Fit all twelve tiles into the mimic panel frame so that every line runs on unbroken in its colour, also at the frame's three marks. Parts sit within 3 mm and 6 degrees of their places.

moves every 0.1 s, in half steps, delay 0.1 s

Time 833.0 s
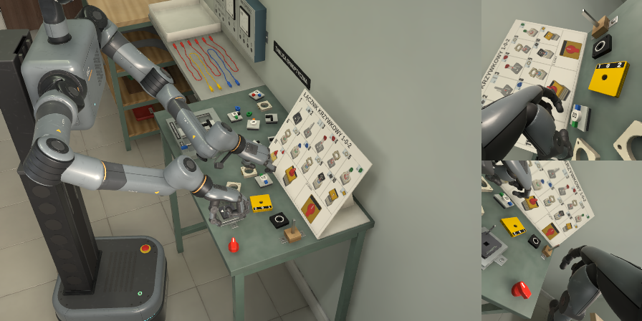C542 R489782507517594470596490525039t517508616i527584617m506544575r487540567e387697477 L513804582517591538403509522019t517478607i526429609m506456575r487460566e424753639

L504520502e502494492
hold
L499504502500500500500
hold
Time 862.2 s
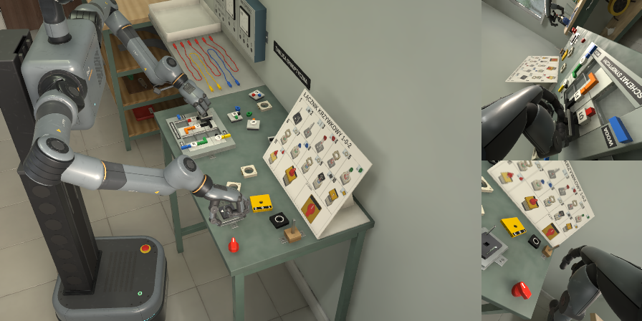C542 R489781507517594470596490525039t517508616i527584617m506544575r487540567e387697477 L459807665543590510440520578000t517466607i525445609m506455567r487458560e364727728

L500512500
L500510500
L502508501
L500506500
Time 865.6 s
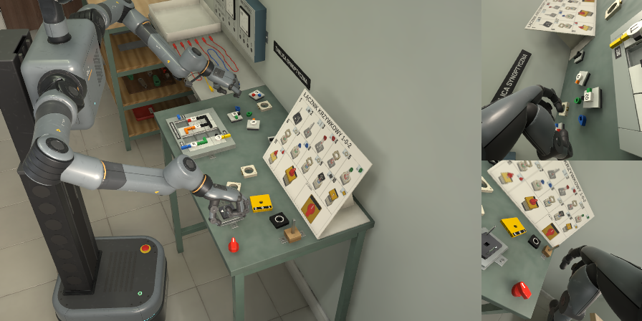C542 R489781507517594470596490525039t517508616i527584617m506544575r487540567e387697477 L488799688528590533408515536019t517478608i526429609m506456575r487459566e381728727

L570506552503464503500
L570512552504464502500
L569518550504464502500
L559524543504470502500
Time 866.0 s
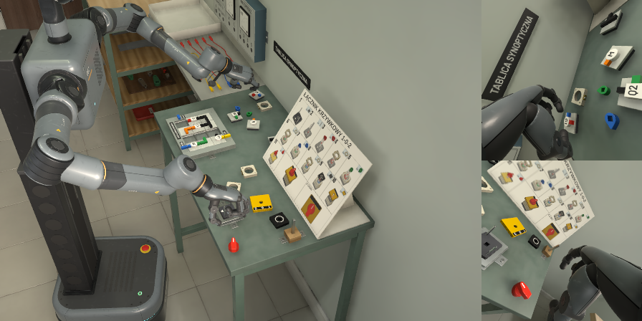C542 R489781507517594470596490525039t517508616i527584617m506544575r487540567e387697477 L504801701513590541401512507019t517478608i526429609m506456575r487459566e396738718

L544530534502476501500
L524530520
L507524508500496500500
L501514503
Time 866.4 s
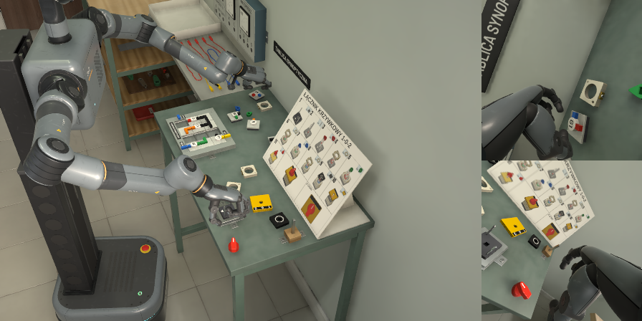C542 R489782507517594470596490525039t517508616i527584617m506544575r487540567e387697477 L512806707506590543401510493019t517478608i526429609m506456575r487459566e402742713

hold
hold
hold
L498504499
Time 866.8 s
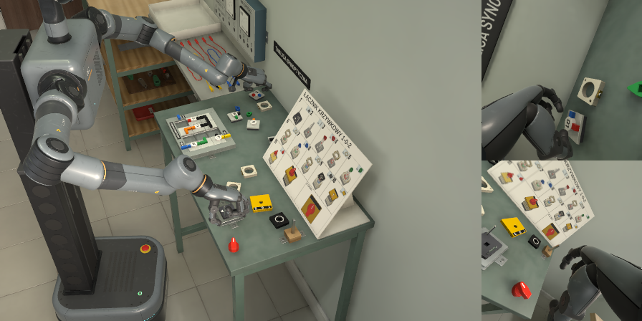C542 R489781507517594470596490525039t517508616i527584617m506544575r487540567e387697477 L512808707506590543401510492019t517478608i526429609m506456575r487459566e402743712

L497508501e502498501
L497514501e503500499
L500516500
L499516497
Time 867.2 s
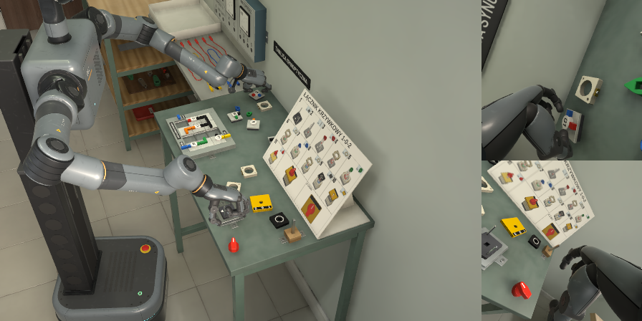C542 R489781507517594470596490525039t517508616i527584617m506544575r487540567e387697477 L512810707506590543401510492019t517478608i526429609m506456575r487459566e402743712

L500510500
L499506502
hold
Lt501497500i500503500
Lt501495500i500505500
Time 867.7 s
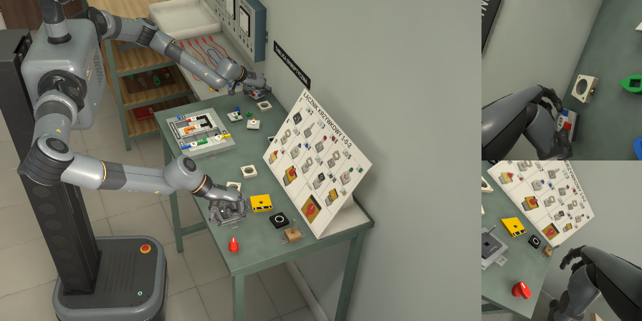C542 R489781507517594470596490525039t517508616i527584617m506544575r487540567e387697477 L512812707506590543401510492019t517478608i526429609m506456575r487459566e403744711

hold
Lt500497500i499505500
Lt500503500i500505500
Li500505500
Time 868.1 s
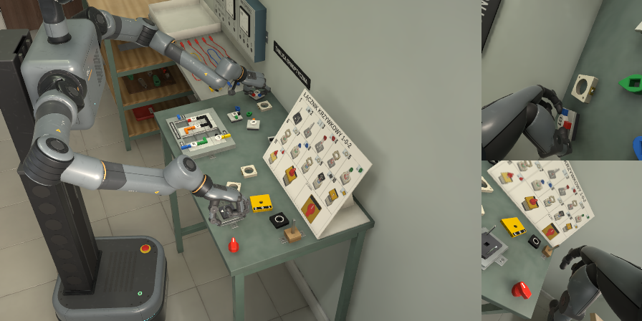C542 R489781507517594470596490525039t517508616i527584617m506544575r487540567e387697477 L512812707506590543401510492012t517474608i526434609m506456575r487459566e403744711

Lt500500499i500501499
Lt501496499i500501499m500500498r500500498
Lt501493498i500502498m500500497r500500497
hold
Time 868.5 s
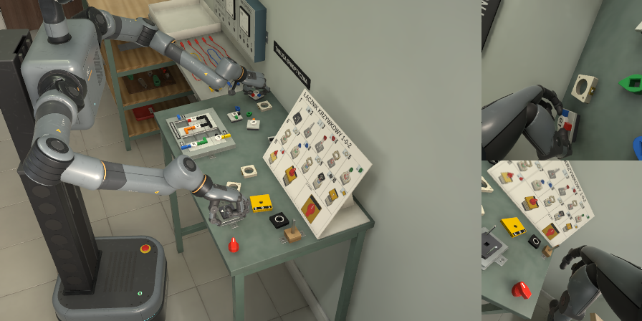C542 R489781507517594470596490525039t517508616i527584617m506544575r487540567e387697477 L512812707506590543401510492012t517475607i525436608m506456575r487459566e403744711

Li500504499m500500497r500500497
Lt500499500i500502500m500500497r500500497
Lm500500497
L500498500m500500497r500499498
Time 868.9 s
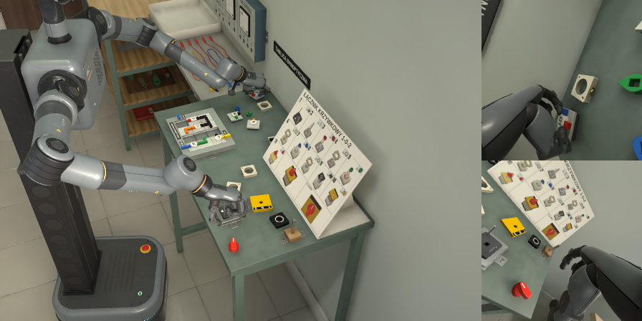C542 R489781507517594470596490525039t517508616i527584617m506544575r487540567e387697477 L512812707506590543401510492010t517473607i525436609m506456570r487459562e403744711

L500490500
L500480500
L495468497500506500500
L488458492500514500500
